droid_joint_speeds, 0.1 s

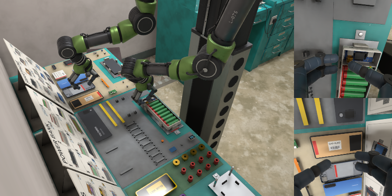R joints 16 2 81 -9 -114 -18, 417 -329 892, 14 0 -99, 99 1 14, 42, tips 0 -30 130, 12 29 131, -12 29 131. L joints -61 5 69 34 -95 57, 196 -116 846, 0 0 -100, -100 0 0, 17, tips 0 18 129, 12 -17 131, -12 -17 130. Torso joints 833. Base. Camera 695 623 1670, -42 -61 -67, -83 56 2

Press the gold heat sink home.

[0.00, 0.00, 0.00, 0.00, 0.00, 0.00, 0.66, 0.000, 0.000, 0.000, 0.000, 0.000, 0.000, 0.000, 0.000, 0.000, 0.00, 0.00, 0.00, 0.00, 0.00, 0.00, 0.86, 0.000, 0.000, 0.000, 0.000, 0.000, 0.000, 0.000, 0.000, 0.000, 0.000, 0.000, 0.000, 0.00]
